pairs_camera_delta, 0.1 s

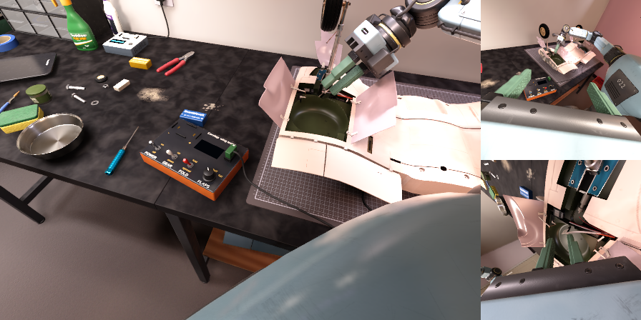R 206 -168 541, -64 55 54, 74 25 62, 25. L -333 -128 172, 88 -9 47, 41 67 -62, 110. Camera 1325, 0 -64 -77

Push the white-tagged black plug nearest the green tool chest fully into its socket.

R: position x=-2 y=+0 z=-4 rotation rx=+2.5 ry=+2.6 rz=-2.8 | L: position x=+0 y=+0 z=+0
